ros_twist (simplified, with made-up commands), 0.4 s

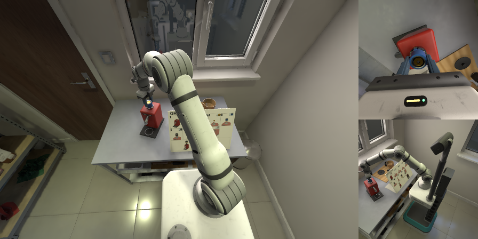R 600 320 1033, 0 0 -100, 83 -56 0, 43. Base. Camera -1 146 1600, 62 -3 -78, -5 -100 0

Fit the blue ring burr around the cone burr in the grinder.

twist: {linear: {x: 0.001, y: -0.002, z: -0.022}, angular: {x: 0.00, y: 0.00, z: 0.00}}
gripper: {position: 0.037}
cmd_vel: {linear: {x: 0.000, y: 0.000}, angular: {z: 0.000}}
